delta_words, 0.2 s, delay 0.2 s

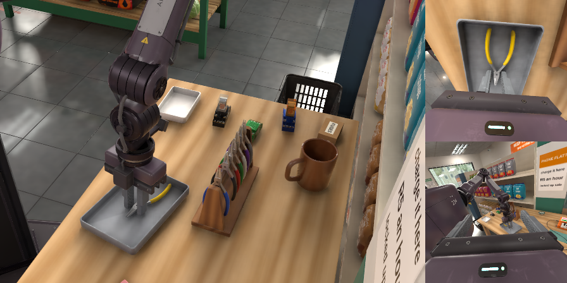R -491 329 481, 87 7 48, 47 15 -87, 110. L -117 712 631, -5 100 -7, 85 0 -53, 21. Camera 729, 3 65 76, 100 -5 0

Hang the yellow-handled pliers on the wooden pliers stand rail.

R right 0 tipaway 0 L right 0 close 5
